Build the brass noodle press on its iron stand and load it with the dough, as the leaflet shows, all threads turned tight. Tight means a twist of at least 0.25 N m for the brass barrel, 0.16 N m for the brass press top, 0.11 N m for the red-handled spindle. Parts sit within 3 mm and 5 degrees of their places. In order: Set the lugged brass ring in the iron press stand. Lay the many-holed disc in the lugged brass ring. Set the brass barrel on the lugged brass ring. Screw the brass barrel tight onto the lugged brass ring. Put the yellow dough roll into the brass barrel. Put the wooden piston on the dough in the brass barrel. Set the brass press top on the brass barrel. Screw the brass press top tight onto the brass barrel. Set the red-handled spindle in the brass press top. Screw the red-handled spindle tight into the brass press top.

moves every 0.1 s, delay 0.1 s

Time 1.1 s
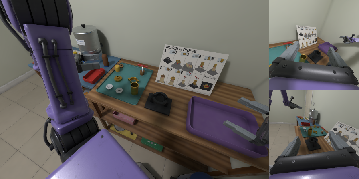C548 R587578299431507572566465566094e615542182 L458567362596507528529486405094e457508311

hold
B500500502
B500500506
B500500513
B500500519
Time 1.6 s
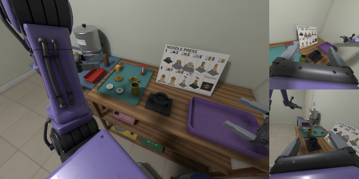C548 R587578299431507572566465566094e614542182 L458567362596507528529486405094e458508311

B500500526
L499500500 B500500532
R499500501 B500500538
B500500543
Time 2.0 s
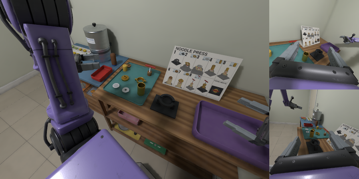C548 R587578299431507572566465566094e614542181 L458567362596507528529486405094e458508311

L499500500 B500500549
B500500554
B500500559
L499500500 B500500564
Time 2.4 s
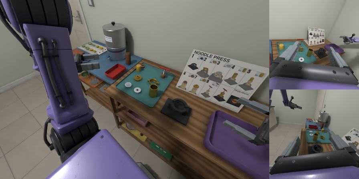C548 R587578299431507572566465566094e614542180 L457567362596507528529486405094e459508311

B500500568
L499500499 B500500572
B500500575
B500500579
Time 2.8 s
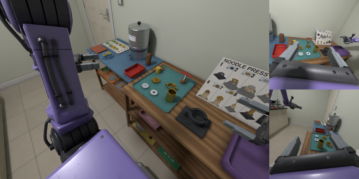C548 R587578299431507572566465566094e613542179 L457567361596507528529486405094e459508312

R499500500 B500500581
L499500500 B500500584
B500500585
B500500587
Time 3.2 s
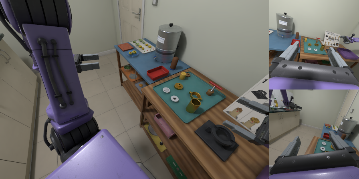C548 R587578299431507572566465566094e613542179 L457567361596507528529486405094e460508312

B500500588
B500500589
B500500588
B500500588
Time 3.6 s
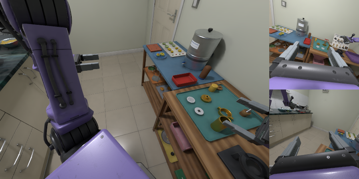C548 R587578299431507572566465566094e613542179 L457567361596507528529486405094e460508312

B500500587
R500499500 B500500585
B500500583
B500500581
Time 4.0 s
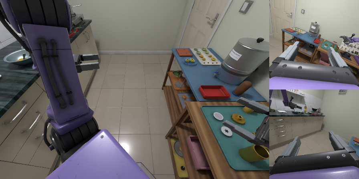C548 R587578300431507572566465566094e613542179 L457567361596507528529486405094e459508312

B500500578
B500500575
B500500571
B500500567
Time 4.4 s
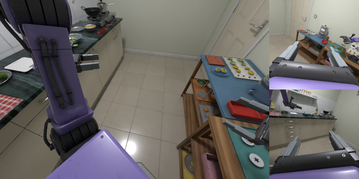C548 R587578300431507572566465566094e614542179 L457567361596507528529486405094e459508311

B500500562
R501500499 L501499500 B500500558
B500500553
B500500548
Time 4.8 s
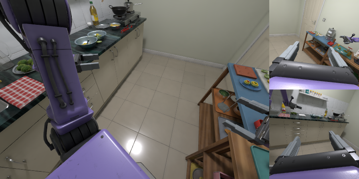C548 R587578300431507572566465566094e614542180 L457567361596507528529486405094e459508311

L501500500 B500500542
B500500536
R500500499 B500500530
B500500524
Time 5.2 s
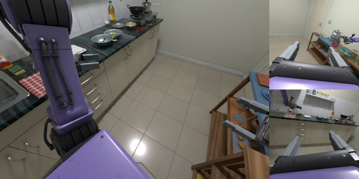C548 R587578299431507572566465566094e614542181 L457567362596507528529486405094e458508311

B500500517
R501500499 L502500500 B500500511
hold
B507500501
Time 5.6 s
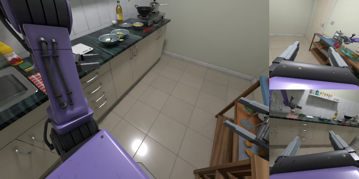C548 R587578299431507572566465566094e615542182 L457567362596507528529486405094e457508311

B519500499
B534500499
B547500499
B556500499
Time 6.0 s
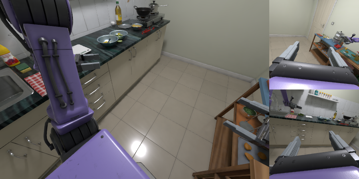C548 R587577299431507572566464566094e616542183 L458567362596507528529487405094e458508312

B561500500
B561500500
L499499499 B558500500
B550500499
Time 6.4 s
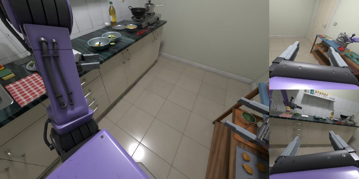C548 R587578299431507572566465566094e612542180 L458567362596507528529486405094e455508308

B539500499
B525500500
B511500500
B502500497
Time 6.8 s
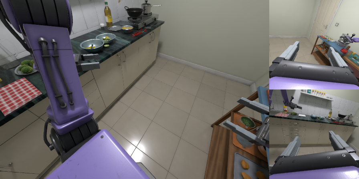C548 R587578299431507572566465567094e613542181 L457567361596507528529486405094e456508309

L497499497 B499500493
B499500487
B500500481
B500500475
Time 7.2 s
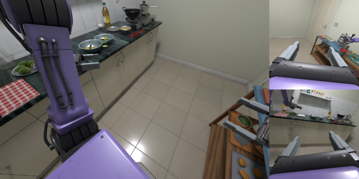C548 R587578299431507572566465566094e615542183 L458567362596507528529486405094e457508310

R501500499 L501500500 B500500470
B500500465
B500500461
L501500500 B500500456
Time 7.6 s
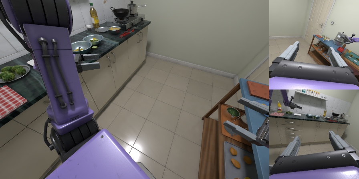C548 R587578299431507572566465566094e615542184 L458567362596507528529486405094e456508310

B500500451
B500500446
L501499500 B500500442
R500500499 B500500438
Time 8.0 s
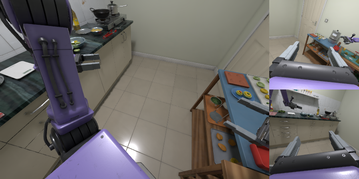C548 R587578299431507572566465566094e615542185 L458567362596507528529486405094e455508310

L501500500 B500500434
B500500430
B500500427
B500500424
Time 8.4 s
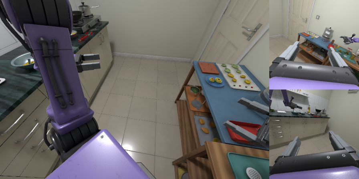C548 R587578299431507572566465566094e616542185 L458567362596507528529486405094e455508309

R500499499 B500500421
B500500419
B500500417
B500500415
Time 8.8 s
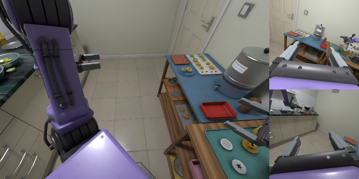C548 R587578299431507572566465566094e616542186 L458567362596507528529486405094e455508309

B500500413
B500500412
B500500411
B500500410
